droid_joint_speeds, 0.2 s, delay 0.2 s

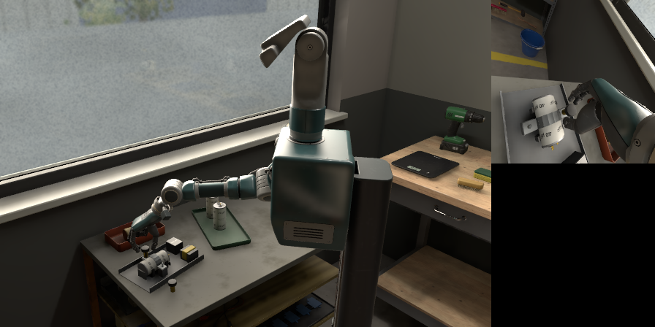R joints 18 43 -22 79 50 -49 -8, 571 -330 901, -1 -2 -100, 97 25 -2, 35, tips 15 22 125, 24 72 126, 7 72 126, -10 41 65, -21 39 60. Torso joints 874. Base. Camera 31 973 1800, 14 -91 -39, -99 -16 1

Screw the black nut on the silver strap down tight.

[0.60, -0.21, -0.16, -0.95, 0.89, -0.91, -2.27, 0.64, 0.000, 0.000, 0.000, 0.000, 0.000, 0.000, 0.000, 0.000, 0.000, 0.000, 0.000, 0.000, 0.000, 0.000, 0.000, 0.000, 0.000, 0.000, 0.00]
